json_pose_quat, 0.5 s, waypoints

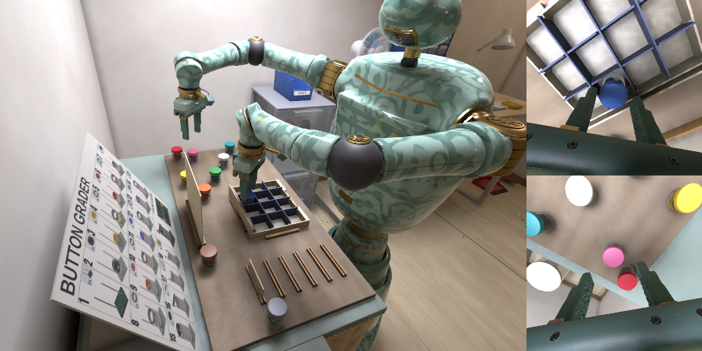R 515 -401 131, 0 0 -100, 76 65 0, 58. L 439 -100 76, 0 0 -100, 75 66 0, 45. Base. Camera 729 470 552, -42 -72 -55, -89 45 9
{"right": {"position": [0.515, -0.401, 0.131], "rotation": [0.000, 0.416, 0.909, 0.001], "gripper": 0.058}, "left": {"position": [0.439, -0.100, 0.076], "rotation": [0.000, -0.414, -0.910, 0.002], "gripper": 0.045}, "base": [0.000, 0.000, 0.000]}

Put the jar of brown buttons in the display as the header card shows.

{"left": {"position": [0.508, -0.025, 0.091], "rotation": [-0.068, -0.413, -0.908, 0.031], "gripper": 0.051}}
